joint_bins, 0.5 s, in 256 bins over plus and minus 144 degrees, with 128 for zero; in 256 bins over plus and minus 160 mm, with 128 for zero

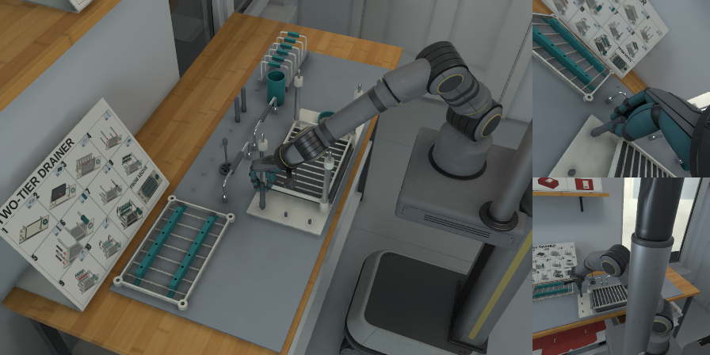R joints -57 33 -21 98 -37 26 77, 500 281 105, 4 1 -100, 100 -9 3, 5, tips 13 29 104, 21 45 105, 5 48 105. Torso joints 576. Base. Camera 158 1127 1141, 25 -63 -74, -93 -36 0

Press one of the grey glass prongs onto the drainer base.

128 129 127 128 128 127 129 0 128 128 128 128 128 128 128 128 128 128 128 128 128
